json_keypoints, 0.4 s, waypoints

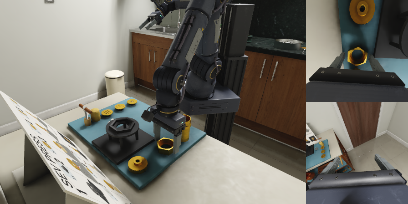R 287 -262 1081, 78 27 -57, 26 -96 -10, 110. L 298 519 819, 0 0 -100, 56 -83 0, 75. Base. Camera 413 1025 1248, -12 -87 -47, -99 14 0
{"right": {"points": [194.2, -293.8, 1149.5, 270.6, -199.3, 1087.6, 304.1, -324.2, 1074.6]}, "left": {"points": [298.6, 518.2, 939.4, 325.2, 479.1, 819.2, 271.8, 558.1, 819.5]}, "base": [0.0, 0.0, 0.000]}

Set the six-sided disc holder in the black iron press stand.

{"right": {"points": [194.0, -293.9, 1149.5, 270.5, -199.2, 1087.6, 304.0, -324.2, 1074.6]}, "left": {"points": [299.3, 518.1, 942.6, 318.8, 489.9, 822.5, 279.9, 547.5, 822.8]}}
